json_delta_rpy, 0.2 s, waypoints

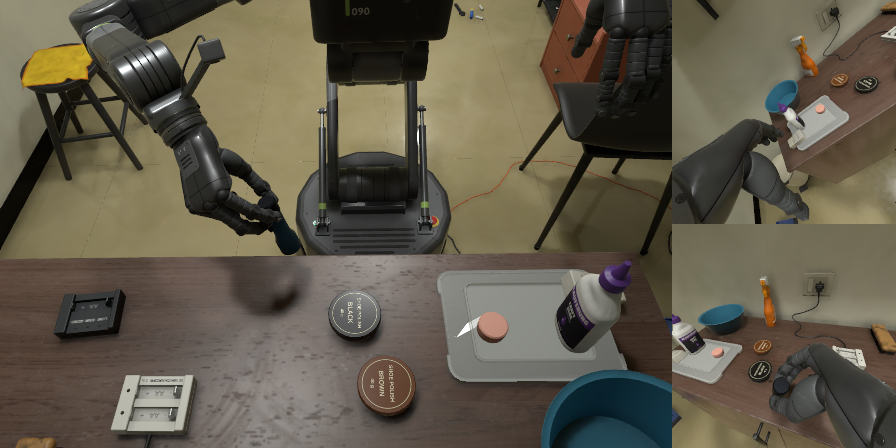R 616 -174 986, 0 65 -76, 100 0 0, 17, tips 15 27 125, 25 59 126, 7 60 125, -10 41 57, -21 40 52. L 500 243 1100, 0 0 -100, -100 0 0, 96, tips 15 12 123, 21 -106 124, 4 -106 125, -13 -107 122, -28 -104 102. Camera 1010 -56 1474, -60 -4 -80, -1 100 -4

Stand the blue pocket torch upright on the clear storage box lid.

{"right": {"position": {"x": 19.3, "y": 76.6, "z": 1.7}, "grip": 0.03, "thumb": {"thumb_x": 1.6, "thumb_y": 12.8, "thumb_z": -2.9}, "index": {"index_x": -1.7, "index_y": -7.0, "index_z": -2.1}, "middle": {"middle_x": -0.3, "middle_y": -5.7, "middle_z": -2.1}, "ring": {"ring_x": 0.0, "ring_y": 0.6, "ring_z": -0.8}, "little": {"little_x": 0.0, "little_y": 1.0, "little_z": -1.2}}, "left": {"position": {"x": -0.2, "y": 0.4, "z": 0.1}, "rotation": {"roll": 0.0, "pitch": -0.1, "yaw": 0.0}}}
